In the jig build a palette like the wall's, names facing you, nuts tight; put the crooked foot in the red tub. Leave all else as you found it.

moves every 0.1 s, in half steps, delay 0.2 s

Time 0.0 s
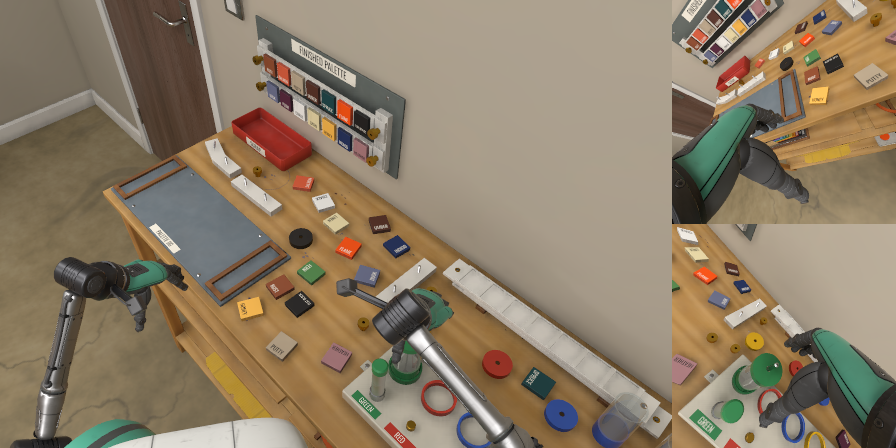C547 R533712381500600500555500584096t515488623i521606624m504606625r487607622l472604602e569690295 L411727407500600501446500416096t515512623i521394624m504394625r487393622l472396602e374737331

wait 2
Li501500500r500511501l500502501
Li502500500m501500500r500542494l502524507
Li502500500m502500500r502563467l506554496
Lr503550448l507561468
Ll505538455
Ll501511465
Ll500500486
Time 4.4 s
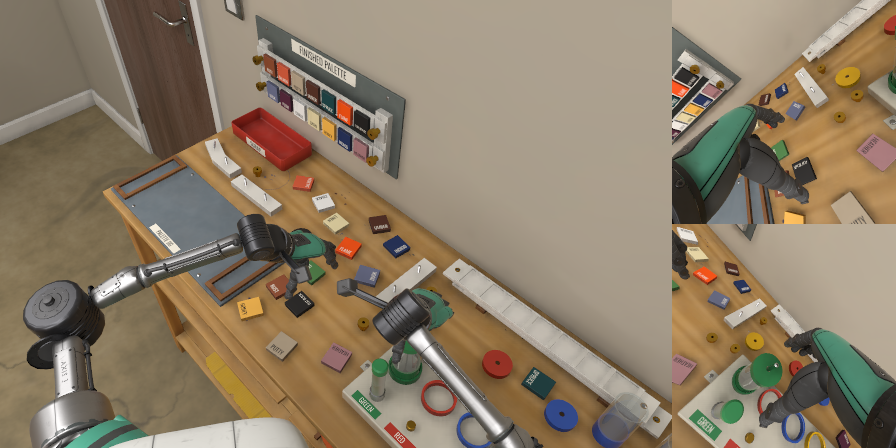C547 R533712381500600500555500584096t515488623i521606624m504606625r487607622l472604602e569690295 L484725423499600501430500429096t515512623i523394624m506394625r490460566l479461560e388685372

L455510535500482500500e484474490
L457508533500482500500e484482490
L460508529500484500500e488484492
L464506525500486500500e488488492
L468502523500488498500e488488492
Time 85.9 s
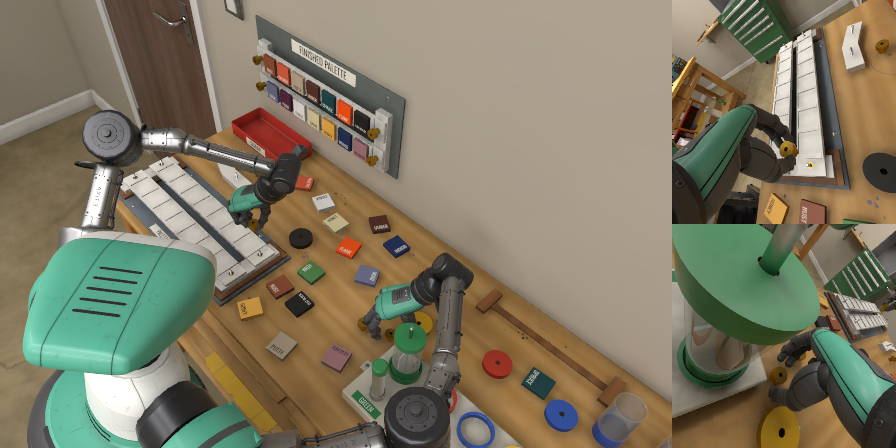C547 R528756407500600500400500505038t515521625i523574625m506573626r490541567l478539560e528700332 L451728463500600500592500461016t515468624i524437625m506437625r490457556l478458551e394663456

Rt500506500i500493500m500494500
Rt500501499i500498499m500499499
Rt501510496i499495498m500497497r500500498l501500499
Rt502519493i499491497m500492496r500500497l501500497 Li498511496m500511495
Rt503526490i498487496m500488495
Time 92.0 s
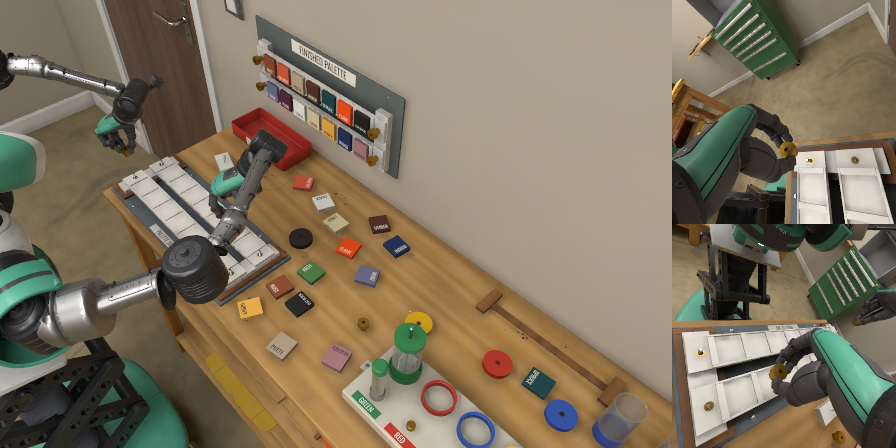C547 R437734475500600500400500504015t516532624i523565625m506561624r490543556l478542551e437691400 L361728530500600500592500461016t515468624i523437625m506437625r490457556l478458551e303663523

R499498462500456500500 L498518492500530500500
R501500452500444500500t501520493 L498532492502532500500
R501500442500432500500e500494490 L498538496502522500500
R501500434500424500500e498474484 L500534498
R499498430500420500500e490442478 L500520498e506508504
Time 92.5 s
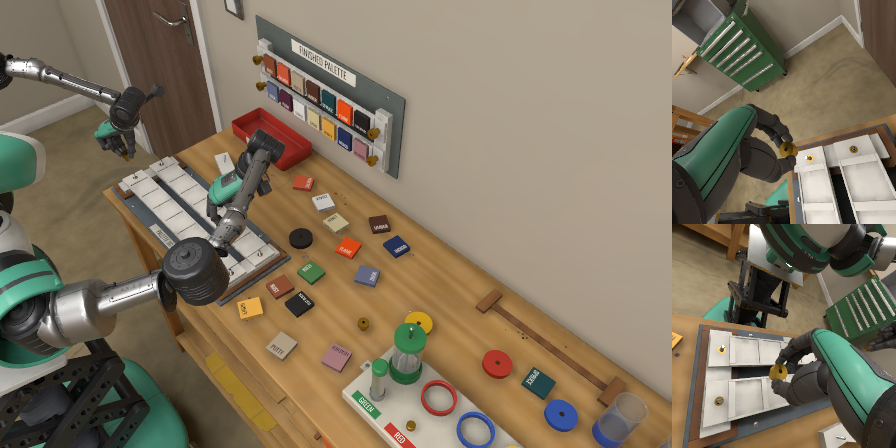C547 R437734466500600501404500471015t516532624i523565625m506561624r490543556l478542551e437691399 L361733528500600500582500443016t515468624i523437625m506437625r490457556l478458551e302664524

R499500430498420500500e482428476 L498508498e502502500
R499496438498428500500e480432476
R499500446498440500500e486454476
R501510464498460500500t502519493i498486495m500495498e494480478
R502522478498476500500e500496490
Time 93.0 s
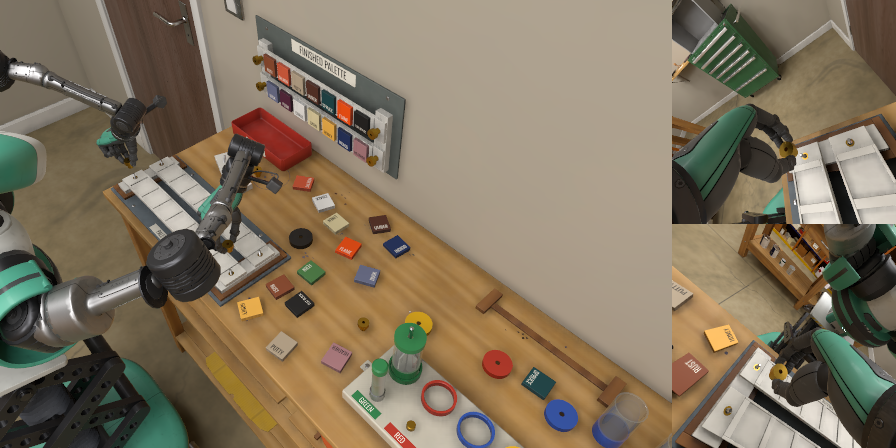C547 R437734450500600501443500418016t515532624i523565625m506561624r490543556l478542551e434677392 L360736528500600500581500442016t515468624i523437625m506437625r490457556l478458551e302665524

hold
R500506498
R498500500500500500500
hold
hold
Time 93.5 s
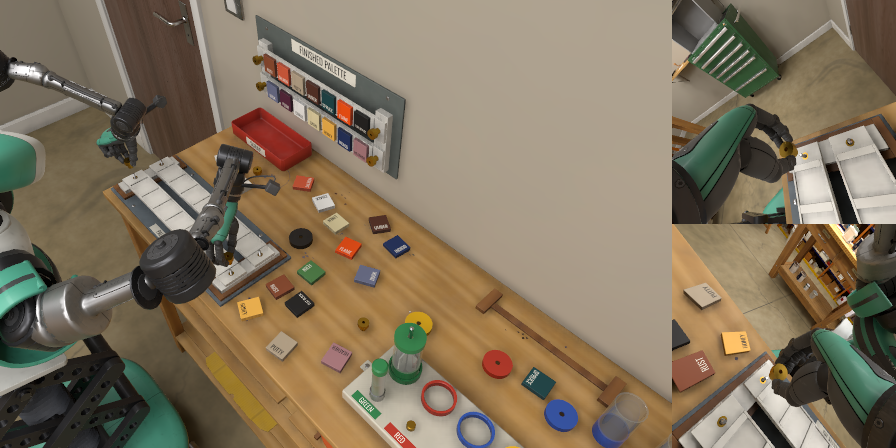C547 R438737446500600500456500410016t515532624i523565625m506561624r490543556l478542551e434677391 L361736528500600500581500442016t515468624i523437625m506437625r490457556l478458551e302664524

hold
R498508498t501517494i498488496m500496498 L500508500t501481494i499510497m500509497
R496518496t501515495i499489497m500497499 L500516500t501483494i499509497m500508497
R496528496t501513496i499490497 L500524500t501484495i499508497
R498528498t501512496m500498499 L500524500t502485496i498507498m500507497
R500522500t501511497 L500520500t502486496
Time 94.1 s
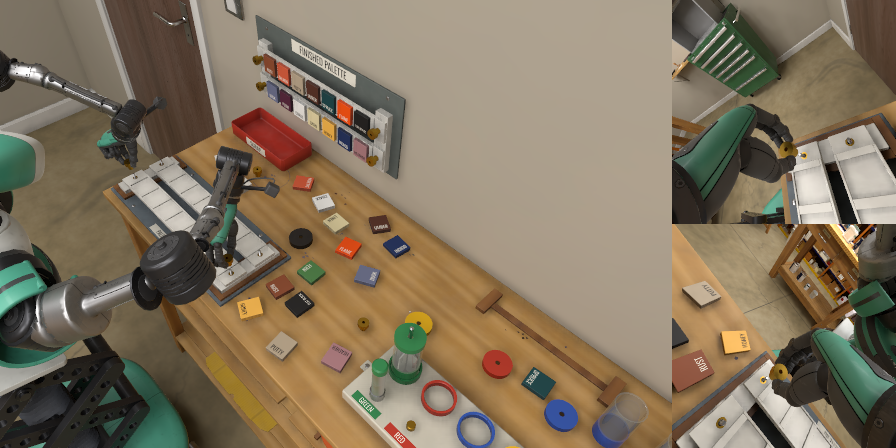C547 R437740446500600500456500410016t515532624i524565625m506561624r490543556l478542551e434678390 L361738528500600500581500442016t514468624i524437625m506437625r490457556l478458551e303665525

R500512500 L500512500t502487496i499506498
R500506500 L498508500m499506498
R498506498t502513496m500497499 L498506498
R498508498 L500506498
R500508500 L500506500m500507497
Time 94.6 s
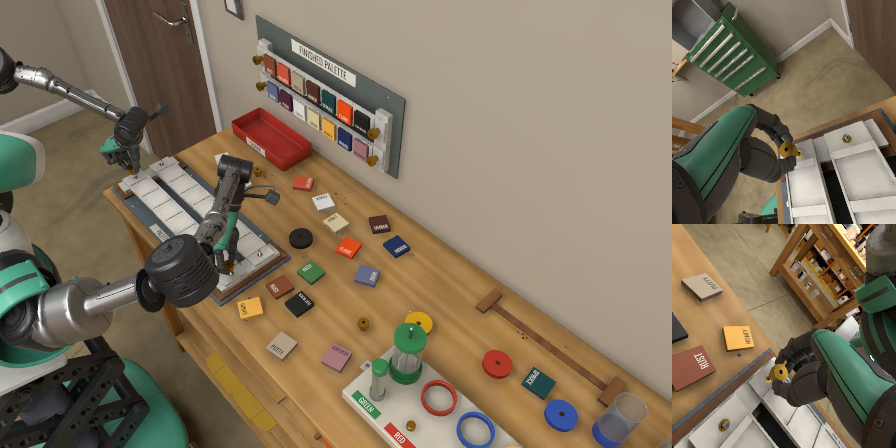C547 R437744446500600500456500410017t514531624i524564625m506561624r490543556l478542551e435680391 L361743528500600500581500442017t515469624i524437625m506437625r490457556l478458551e304667525

R500504500i498490497
Rt503514496 Lt501486496i498507498
Lt501485495
Li498508498
Lt502485495
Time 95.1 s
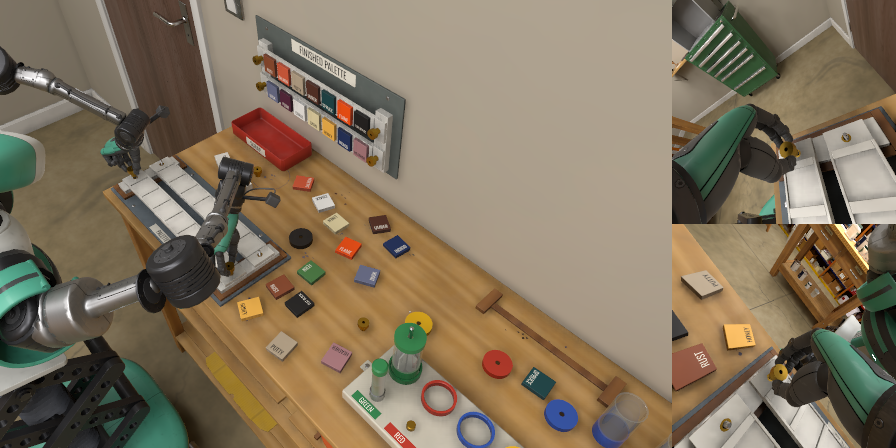C547 R437745446500600500456500410016t515531624i524564625m506561624r490543556l478542551e435681391 L361744528500600500581500442017t515469624i524437625m506437625r490457556l478458551e304667526

Lm500508497
hold
hold
hold
R500504498 L498504498
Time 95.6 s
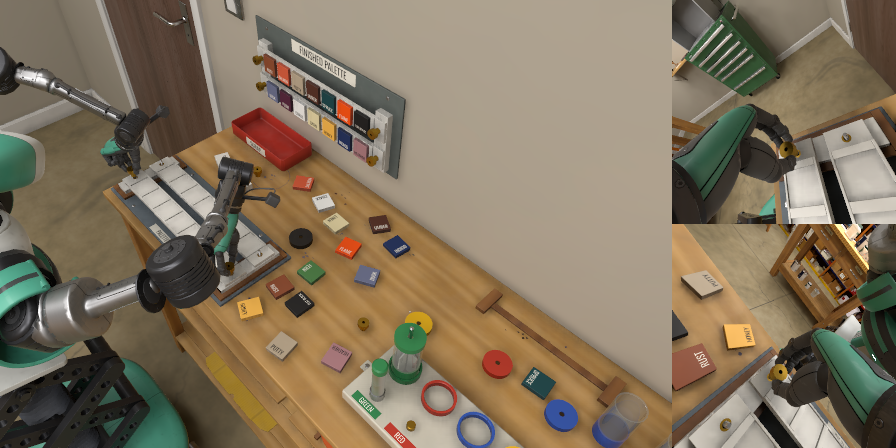C547 R437745446500600500456500410016t515531624i524564625m506561624r490543556l478542551e435681391 L361744528500600500581500442017t515469624i523437625m506437625r490457556l478458551e304667526

R498508498500500498500 L498508498498500498500
R498510498e498496502 L498510500
R498508498500508500500 L498508500500508500500
R500506500500548500500 L498504498500548500500t501485496i499507498m500506498
R500506500500592500500e508514470 L498504498500592500500
R500506502500616500500 L498504498498616500500t500484495e412534525
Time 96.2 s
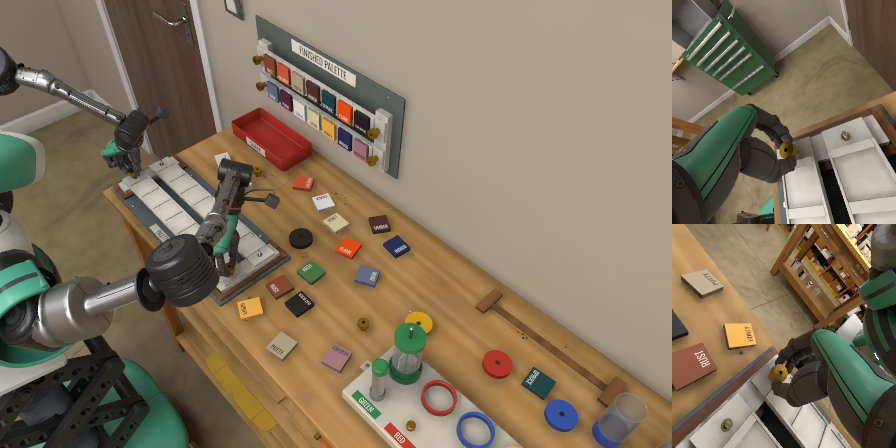C547 R437746446501600500452500412016t515530624i524563625m506560624r490543556l478542551e435681390 L360745528500600500578500438017t516469624i523437625m506438624r490457556l478458551e302668526

R500504502502622502500e511534426 L496504498498622500500e391566534
R500504502502622502500e511548406 L496506498498622500500e373596534
R502504502500622502500e502550398 L496504498500622498500t499486496
R502504502500622500500t503514496m500499500 L496504500500622498500
R502504500502622500500 L496506500500622498500
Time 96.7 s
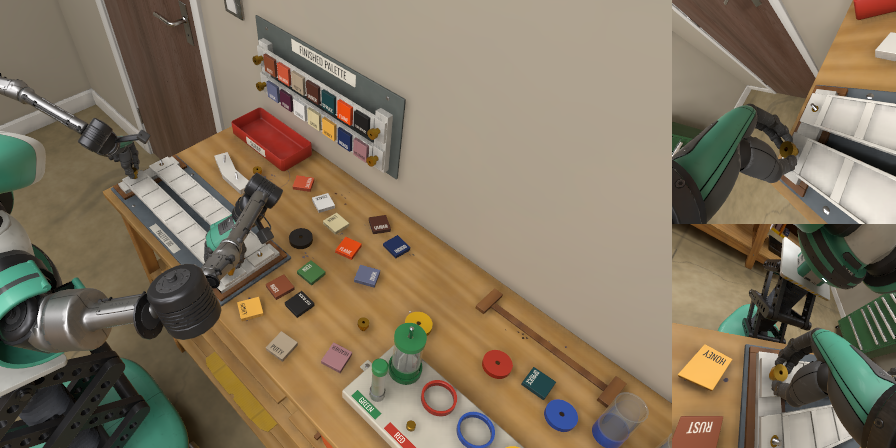C547 R438747446501600500400501494016t515531624i524563625m506560624r490543556l478542551e437689372 L360745528500600499489499401017t516469624i523436625m506437625r490457556l478458551e275683532

R502502500502618500500 L496506500500618498500
R502504500502612502500 L496504502500612498500
R502504500502606500500 L496504502500606498500
R502504500502604500500 L498506502498604498500
R500504500502602500500 L498504504498602498500
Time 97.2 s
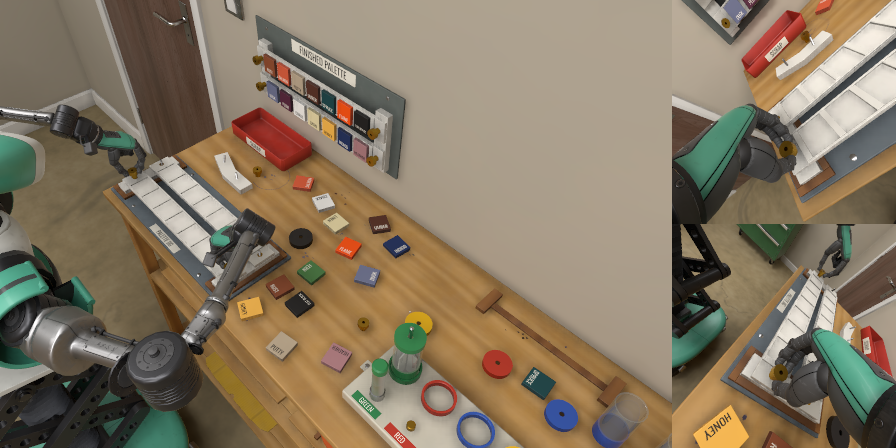C547 R438747446500600499442501582016t515531624i524563625m506561624r490543556l478542551e430697347 L360745528500600500410500457017t515468624i523436625m506437625r490457556l478458551e252702526

R500504500502602500500 L498504504498602498500
R500504500500602500500 L500504504500602498500
R500504500500604500500t504514496 L500504504500604500500
R500504500500606500500 L500504504500606500500
R502504500500610498500 L502504504498610500500t500488496
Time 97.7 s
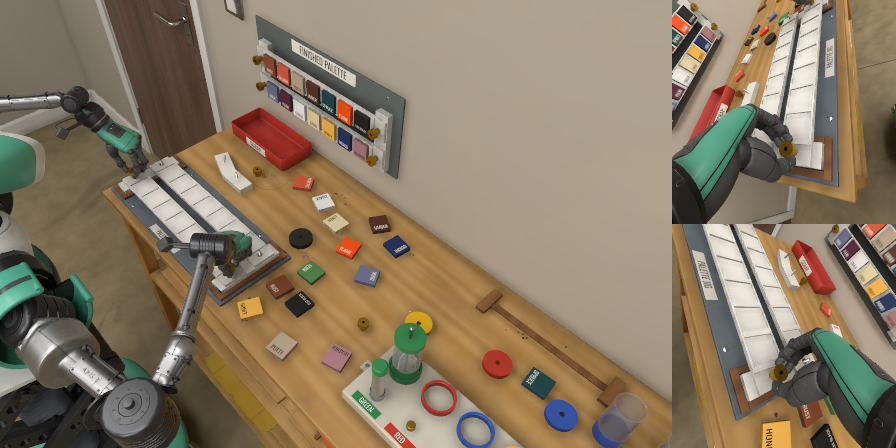C547 R438747445500600499528501596016t514531624i524563625m506561624r490543556l478542551e425703338 L360745529500600500410500543017t515468624i523436625m506436625r490457556l478458551e259699530

R500504500500616498500 L502504502498616500500
R500504500500622498500 L502504502498622500500
R500506500500624500500e544434621 L502504502500624500500
R500504500500624500500e534434629 L504504500500622500500t501487496e606480510
R500504500498622500500 L504504500500622502500e600476498
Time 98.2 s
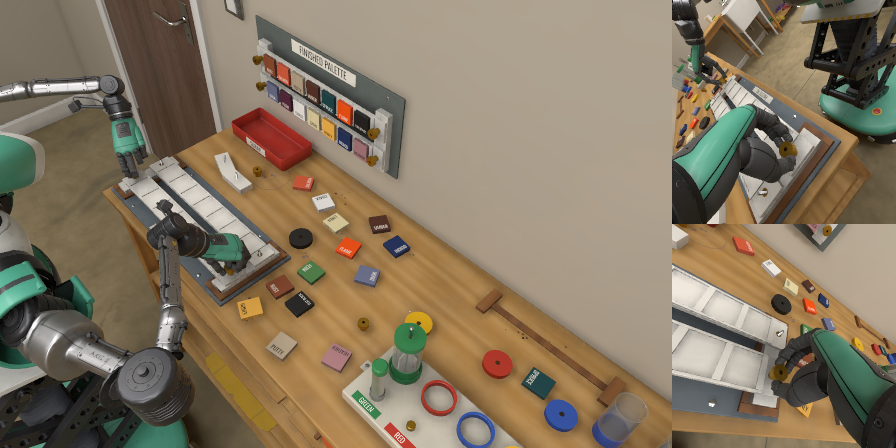C547 R438747445500600501596500529016t515530624i524563625m506560624r490543556l478542551e434692357 L360745529501600500488500599017t514468624i523436625m506436625r490457556l478458551e283694536

R498506500496622500500e508452622 L502504500500622502500t501486496i499508497m500507497
R498504500496622500500e492442610 L502504498500624502500e572486491
R498504500498608498500e481442586 L502502498500608502500
R500504500498584498500e485464558 L502502498500584500500t501484495m500507498e532484491
R500504500498566500500e487476542 L502502498500566500500t501483494i499508497e520480492
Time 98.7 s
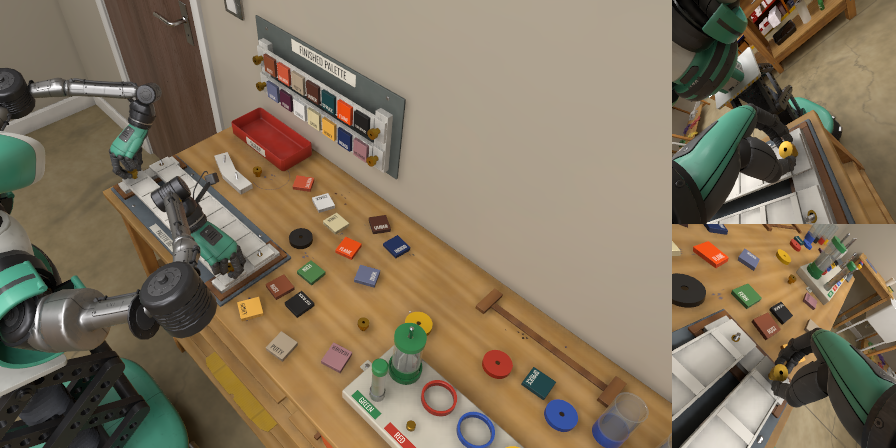C547 R437747445500600501572501430016t515530624i524563625m506560624r490543556l478542551e434677384 L360746529501600499581500559017t514469624i523437624m506437624r490457556l478458551e303689535

R500504500498560502500e483472536 L502502498502560500500t501482494m500508497e514474492
R500504500500548502500e471454536 L500502498502548502500
R500504498500528500500 L500502498500526502500i498509497
Lt501481494
Rt505515496i498492498
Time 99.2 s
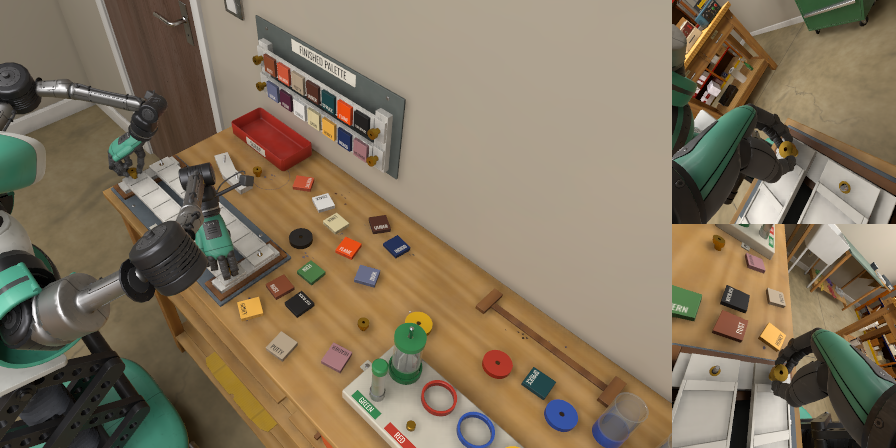C547 R437747445500600500528500404016t515530624i524563625m506560624r490543556l478542551e429669392 L361746529500600500599500511016t515469624i524437624m506437625r490457556l478458551e306685534

hold
Rt503508498i499495499m500499500 Lt501489497i499505499m500505499
R502500498500498500500t500501500i500499500m501500500 L500500500500498500500t500499500i500501500m500501500
R500498500500496500500t499499500i501500500m500501500 L500498500500496500500t500501500i500499500m500499500
R500500500t499499500i500501500m500502500 Lt500501500i500498500m500498500
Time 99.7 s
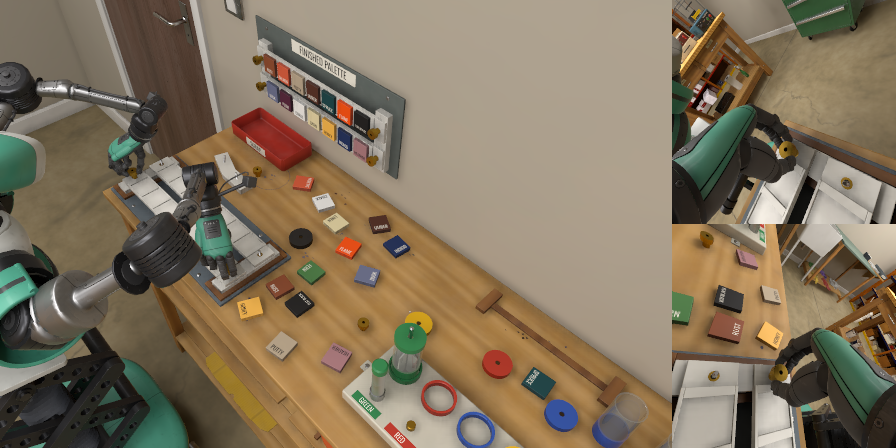C547 R437747445501600500526500403017t516530624i524564625m506560624r490543556l478542551e429669392 L361746529500600500600500509017t515469624i523437624m506437625r490457556l478458551e306685534

R500502500500478500500t500499500i500502500m500503500e496492496 L500500500500478500500t500501500i500498500m500498500e496498500
R502504498500436500500t500498500i500503500m500503500 L500502500500436500500t500502500i500498500m500497500
R502502496500400500500t500493500i500507500m500508501r500499502l500499502 L500502502500400500500t500507500i500493500m500494500r500501502l500501501e476510508
R502502496500384500500m500508501r500498506l500499503e513518426 L498502502500384500500i500492501r500502506l501502505
R502500498500380500500t500496499r500499504l501497504e522546402 L498498502500380500500i500494501r500501504l500501504e442508509
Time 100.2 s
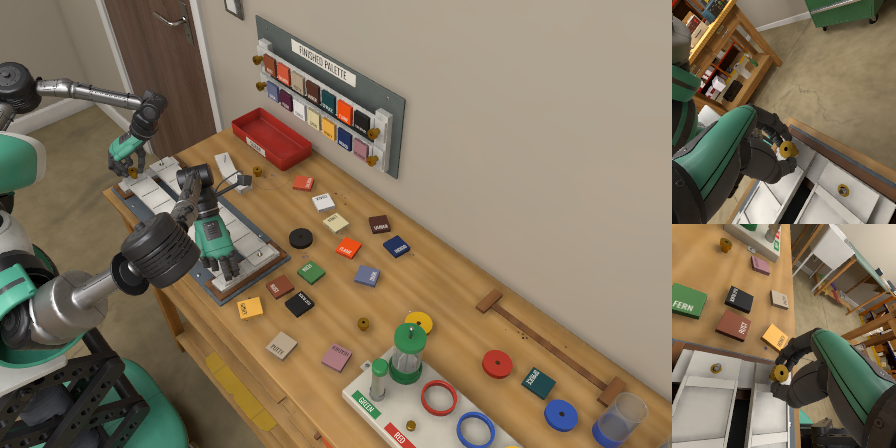C547 R437747445501600500553500415024t515526625i524567625m506564624r490543556l478542551e429667387 L361746529500600500592500539024t514472624i524433624m506433625r490457556l478458551e304686534

R502502500500380500500t500499500r500497504l501499505e526576384 L498500500500378500500i500499500r500503504l500501503
R504496502500380500500r500498504e516594372 L498498502500378500500i500502500m500499500r500502504l500500502
R502498500500380500500l500500503e500608366 L496500500500380500500
R502500500500380498500 L496500500500380500500l500500502e390538496
R504498500502382498500r500500502l500500501 L496498498500382498500r500499502
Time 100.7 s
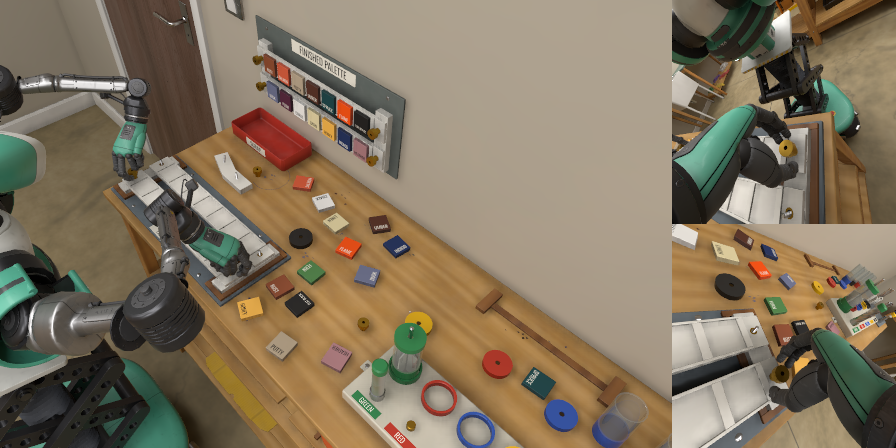C547 R438747445499600500600501505035t515521625i524572625m506571625r490540563l479540558e433686359 L360746529500600500511500599034t514478624i523428625m506429625r490461563l478460556e285689536

R502500502502386500500l500500501 L496500500500386498500l500500502
R502498502502392500500 L498498500500392498500e406526470
R502500502502396500500r500501501e477532464 L498500498500398500500l501500501
R502500502502400502500 L498500496500400500500
R502504504500400504500 L498504496500400500500l501501501
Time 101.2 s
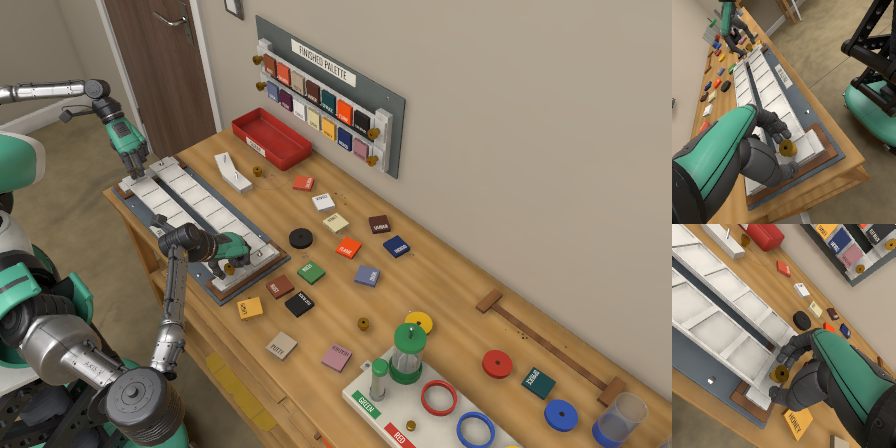C547 R438747445501600499549500587035t515521625i524572625m506571625r490540566l478539559e425701338 L360746529500600500422500563034t514478624i523429625m506428625r490460566l478460559e260697530

R502496506500400502500 L500496498500400500500
R500498504500398502500 L500498498500400500500
R498500502502398502500 L500500498500398500500
R498500502502396502500 L500500498500396500500
R498500502500396500500 L502500498500394502500
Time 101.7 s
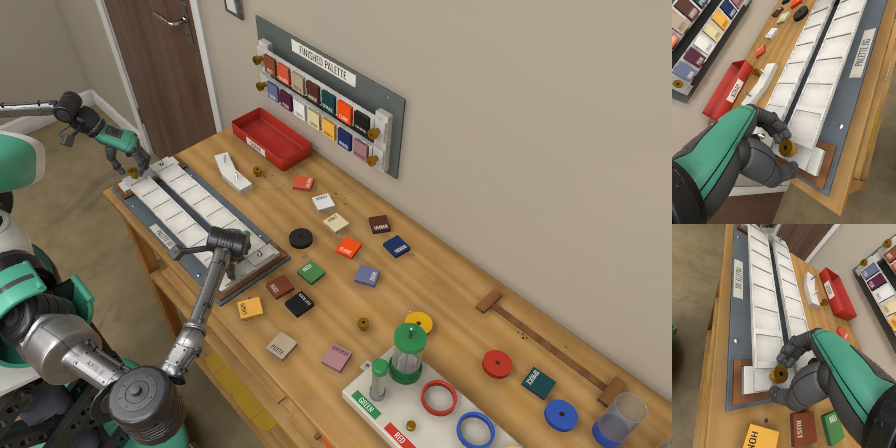C547 R438747446500600499463501593035t515521625i524572625m506571625r490540566l478539559e430698346 L359746529500600500402500480034t514478624i523429625m506428625r490460566l479461560e251703526

R498500502500390500500e535474593 L502500500500388502500e579438533
R498500502500384500500 L502500500502382502500
R498500500500380500500e524478606 L502500502502378504500
R496500500500378500500 L502500500500378504500e642426518
R498500498500378498500e508480596 L502498500500378504500
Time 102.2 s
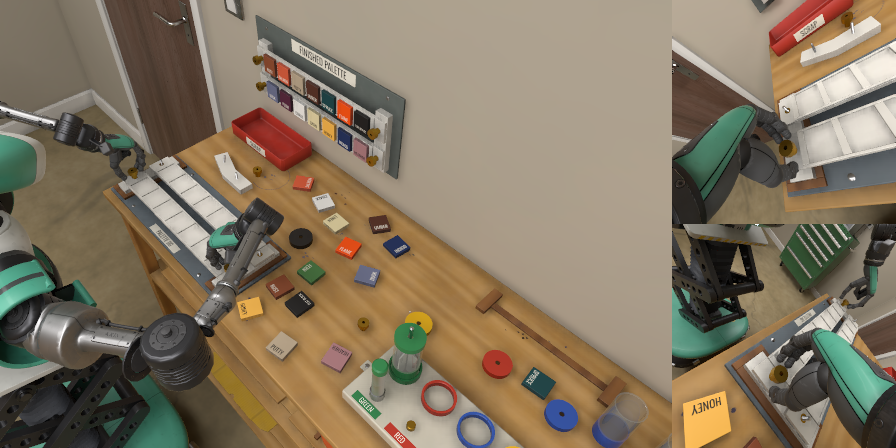C547 R438747446500600500402500522035t515521625i524572625m506571625r490540566l478539559e438693369 L360746528501600499462500408034t514478624i523429625m506428625r490460566l479461560e271689533

R498502498500378498500t500503500i500499500m500498500e501482582 L500498500502378504500t501498500i500501500m500501500e622456496
R498502496498380498500t500506500i500493500m500495500 L502500498500378504500t501495500i500507500m500507500e608456484
R500500496498382498500t500506500i500490500m500495500 L502498500500380504500i500505500m500510500e590452475
R500498496498416498500t500506500i500495500m500495500 L502496500500416504500t500496500i500505500m500505500e558462477
Rt500505500i500496500m500495500 L500496498500462502500t500496500i500505500m500504500
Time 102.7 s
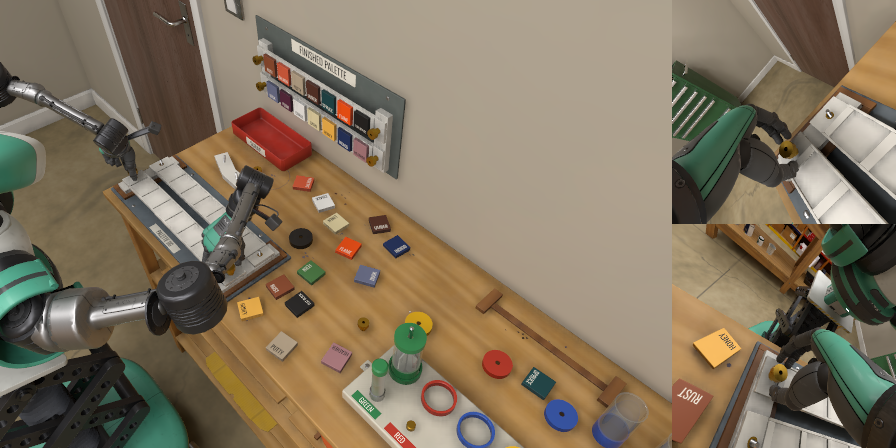C547 R437747446499600501434500425028t515525625i524568625m506568625r490540566l478539559e438689388 L360746528502600500563499422027t515475624i524432625m506432625r490460566l479461560e300677531

R502498498500492496500t500506498i499497499m500498499 Lt500496500i500504500m501500500
R500500498500502498500t502517494i498491497m500494497r500500497l501500498 L498500498500502500500t500499500i500501500m500501500
R500500500500538500500t503525490i498488495m499491495 L498500500500538500500t500492498i499504499m500505498r500500499l500500499
R500500502500584500500t503523492i498488496r500500497l501501497e504506472 L498500500498584500500t501483494i499509497m499509496r500500497l500500497e452494503
R500498500500614498500t503523492i498486496m500493498r500500497 L496500498498614500500t502480493i499510497m500510496l501500497e424510509
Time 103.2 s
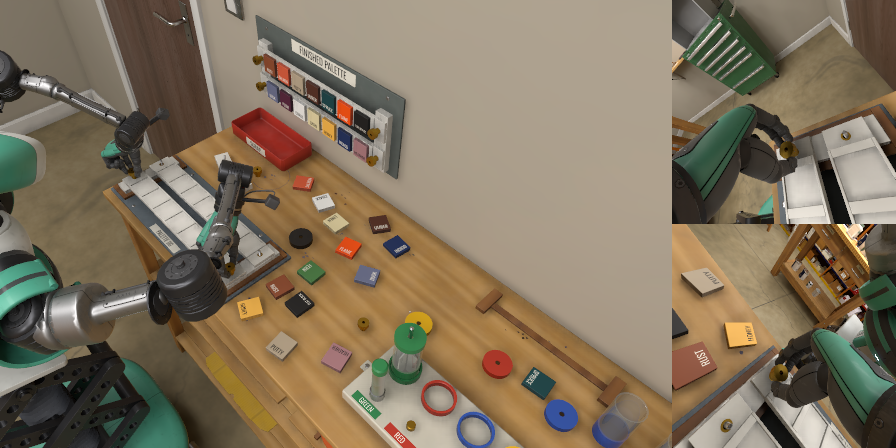C547 R437747446500600500454500411017t515530624i524564625m506561623r490540565l479539558e438689389 L360746528501600500580500440021t515471625i524436626m506436626r490460566l479461560e301674530

R500496500500622498500t504523492i498485496r500500497l500500498 L496500498500622500500t501482494i499508497m500508497r500500497
R502498500502624500500t505523492r500500497l500500498e499510416 L496500498500622498500i498510497m500509497r500500497l501499497
R502498500502624500500t506520493i498489496m500496498r500500497l500500498 L496500498500620498500t499483495e368574506
R502498500502624500500t505517495i497490497m500497499l500501498 L496500498500620498500i498509497r500500497l500500498
R502498500502624502500t505514496i497492497m500499499r500501497l500501498 L496500500500622498500t499485495r500500497l500500498
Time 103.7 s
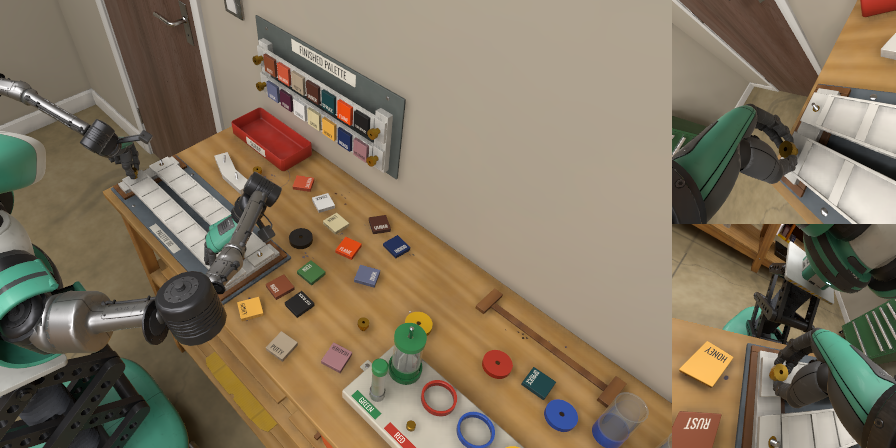C547 R438747446501600500401501489015t513531624i525563625m506559623r490540560l479540555e438691372 L360746528500600499493499400016t517469624i524437625m506438625r490460561l479460555e276682532

R502498500502618502500t504512497i498492498l500501498 L496500500500618498500t498486496m500508497l500500498
R500498498502612500500t504511497i499492498m499500500l500501498 L496500500500610498500t498487496i499509497r500499498l500499498
R500498498502606500500t503510498m500500501r499501499e461520415 L496500502498604498500t498488496m500507497e460538481
R500500498502604500500t503509498i498493498 L496500502498602498500r499499499l500499499
R500500498500602500500t503510498i498492498m500499500r499501499 L496500502498602496500i499508498r499499499l500499499
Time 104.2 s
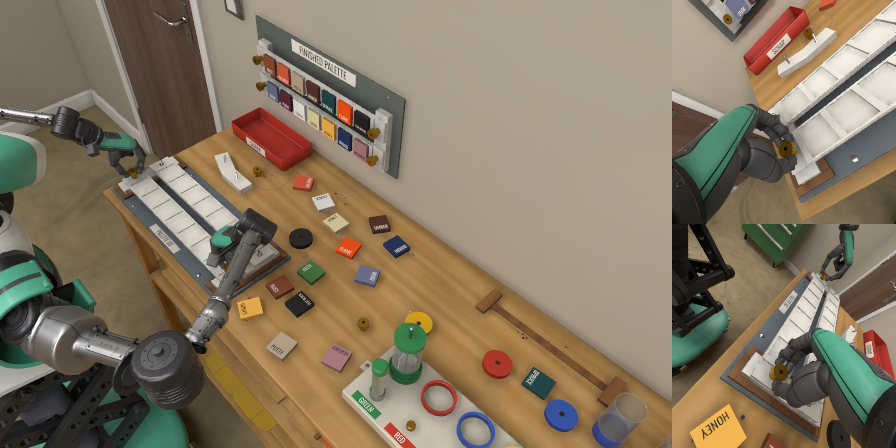C547 R438748446501600499440501580017t515530624i524564626m506560624r490541557l478541552e430698348 L360746528499600501411499454017t516469624i524437625m506437625r491460558l479460552e253701526

R500500498500602500500t503510497r500501499 L498502504496602498500t499489497
R500500498500602500500i499492498m500499499 L500500504496600500500t499488497m500509497r500499499
R500500498500602500500 L500500502498600500500
R500500498500602500500 L500500502498600498500
R500502498500604498500t503512497i498492497m500498499r500501500 L500500502498604500500t499489497i498507498m500508498r500498499
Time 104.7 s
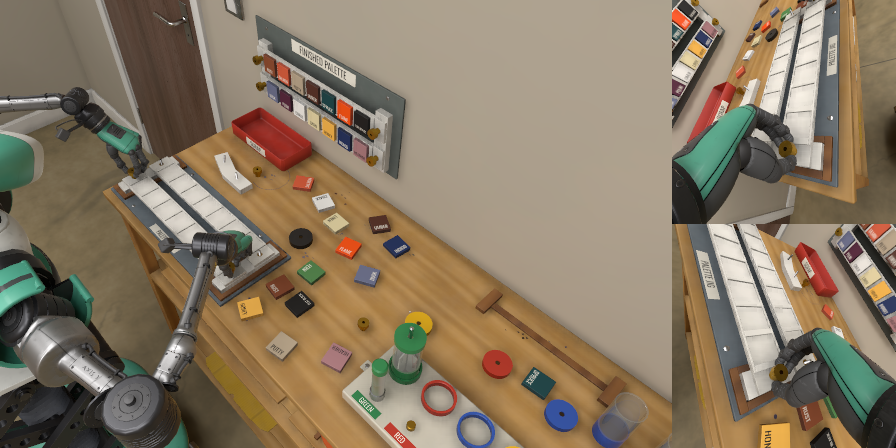C547 R439747445500600500525500597017t515530624i524564626m506561624r490542556l478542551e425702338 L360746529500600501409499540017t516469624i524437625m506437625r490458556l478459551e258699529

R500502498500608498500t503513496i498491497 L502500502498610500500t499490497m500507498
R500500498498614500500t504514496e543442589 L502500502498614500500t499492497i499506498m500506497e606474528
R500500498498620500500t504515496m500497499 L502500502498618500500t499493498i499505499m500505498
R500500498498622500500t504516496i498490497e536428629 L502500502500620500500m500505498e606480512
R498500498498622500500e524438632 L504500500500620500500t500490497i499506498m500507497e602478504
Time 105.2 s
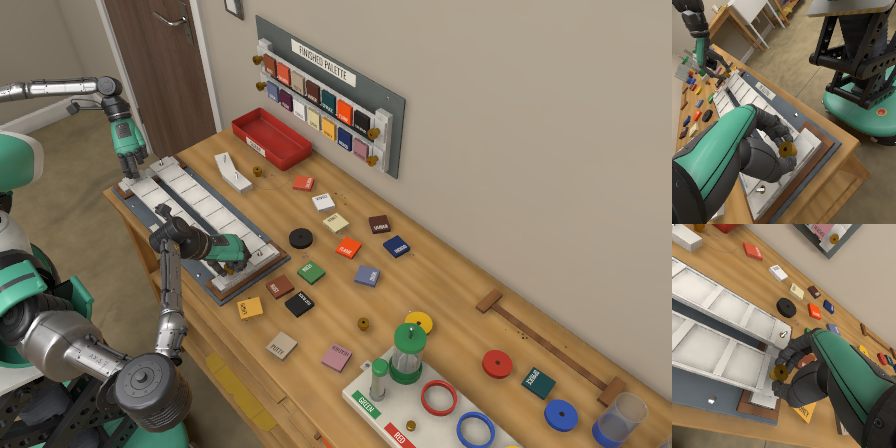C547 R438747445499600501593500537017t514530624i524563625m506560624r490543556l478542551e433692354 L360746529501600500480500598017t515469624i524437625m506437625r490457556l478459551e281693536

R498500498496622500500 L504500498500620500500t500489497i499507498e594478495
R498502500496624502500t506514496m500498499e500454618 L502500498500622500500e578482493
R498502500496616502500t506512497i499492498m500499500e490454596 L502500498502614500500t500488497
R498500500496594500500e483456570 L502500498502592500500
R498500500496572500500t506511497 L502500498502570500500
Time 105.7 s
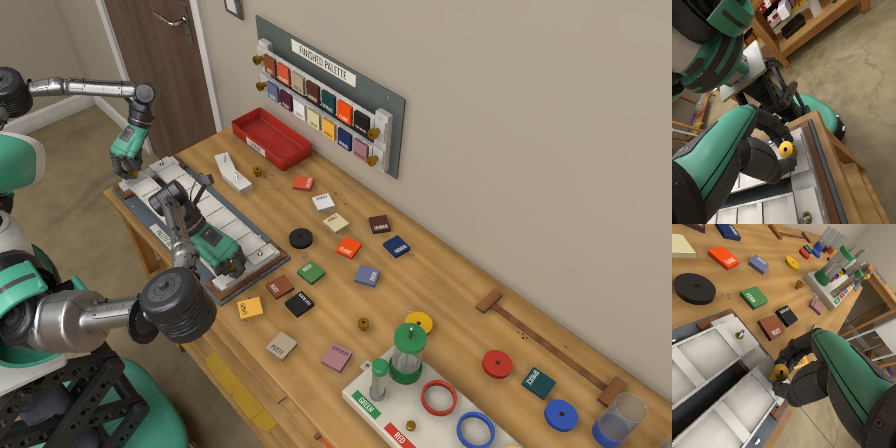C547 R438748445500600502577501436016t513530624i524563625m506560623r490543556l478542551e435679382 L360746529501600499576500564017t516469624i524437625m506437625r490457556l478459551e302688535

R498500500498560502500t505510497m500500499e489480534 L502500498500560500500e514484494
R498502500498554504500t505509498i498493498e471450538 L502500498500554500500
R500500498498536502500m500501500e467446535 L500500498500534500500t499489497m500506498
Rt504512497i498492497m500499500
Rt504514496i499491497m500498500 Lt499490497i499506498m500505498
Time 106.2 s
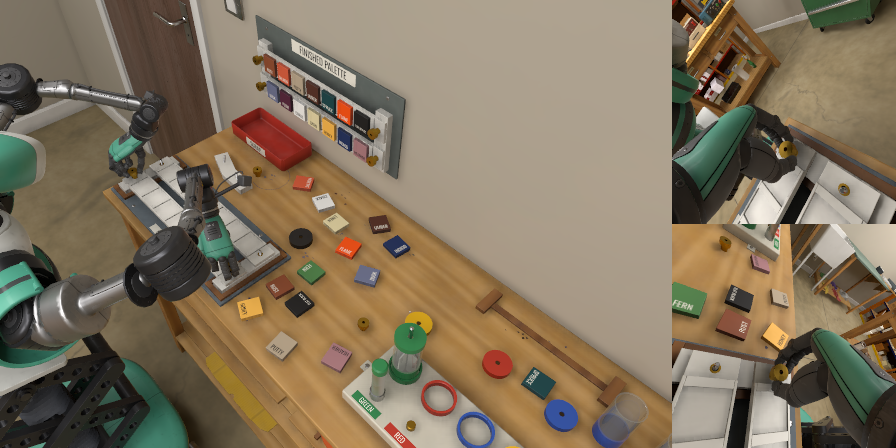C547 R437748445501600501529501404017t514530624i524563625m506560623r490543556l478542551e429669393 L361746529500600499599500511017t516469624i524437626m506437625r490457556l478459551e306686534

Li499505499m500504499
Rt503511497i499494498 Lt499493498i499504499m500503499
R500500498500498500500t501504500i499498500m500500499 Lt500497500i500501500m500501500
R500498500500496498500t500499500i499501500m500501500 L500498500500498500500t500501500i500499500m500500499
Rt500499500i500501500m500502500 Lt500501500m500499500
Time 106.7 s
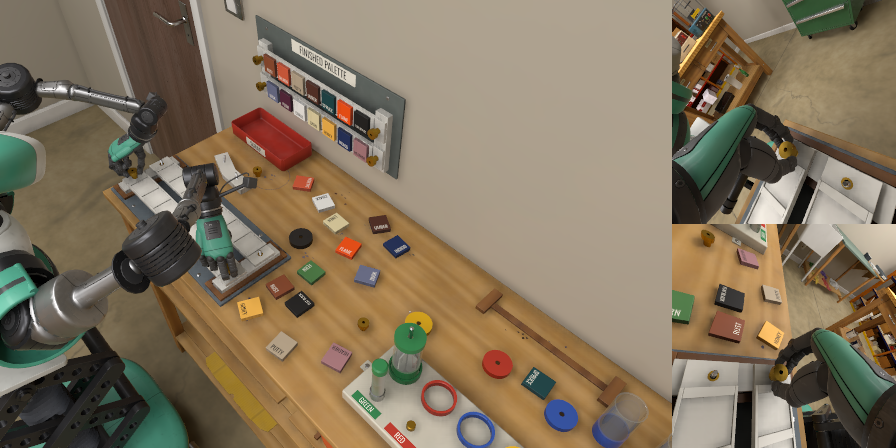C547 R437747445501600500526500404017t514529624i524564625m506559623r490543556l478542551e429668393 L360746529500600499600500509018t516470624i524437626m506437625r490457556l478459551e306686534

R500500500500492500500t501498500i500502500m500503501 L500500500500490500500t500502500i500498500m500498500
R502500498500454502500t501498500i500502500m500503500 L500500500500454500500t500502500i500498500m500498500e494502502
R502500496498412502500t501494500i500506500m500507501r500499501l500499501 L500500502500412500500t500505500i500494500m500494500r500501501l500501501e484502504
R502498496498388502500m500508501r500500503l500500503e507504434 L498498502502386500500t500506500i500493500m500493500r500501502l501502503
R500500498500380500500i500504500m500507501r500499504l500499503e521538410 L498500502500380502500t499504500r500502506l500502505e452512509
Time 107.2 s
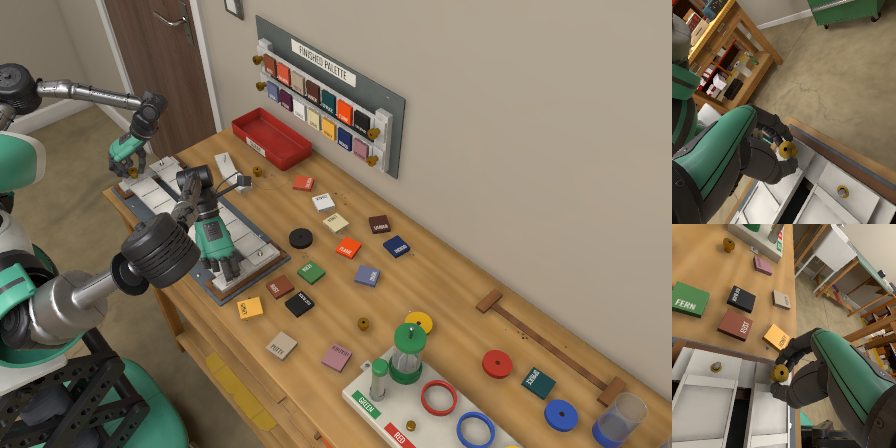C547 R438747445500600500555500417026t515525625i523567625m506564624r490543556l478541551e429667389 L361746529501600499592500540025t516474625i524433626m506433625r490457556l478459551e304686534

R502500500500380500500i500502500r500499503l501497504e528570388 L498500502500380502500r500501504
R504498502502380500500m500502501r500497504l501498505e522592374 L500496502500380500500r500501507l500500502
R502500500502380500500r500498504l500500503e506604366 L496498500500378500500r500501505l501500502
R502498500502380498500r500498503l500501503 L496498498500378498500r500501503
R502498500500382498500r500500502l500500502 L496498498500382498500r500500502l500500502
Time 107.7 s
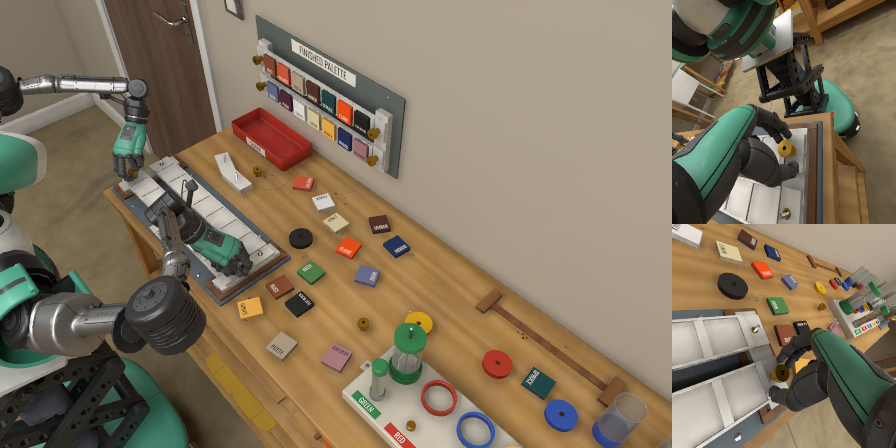C547 R438748445499600500600501508035t515521625i523572625m506572625r490540563l478539558e433684361 L360746529499600500509500600035t515478625i524428626m506428625r490459564l478461556e287689536

R502500502500384498500r500500502 L496500500500384498500l500500502
R502500502502390500500 L498500500500390500500
R502500502502394502500 L498500498500396500500
R502498502502398502500 L498498496500400500500l500500501
R502500504502400502500 L498498496500400500500
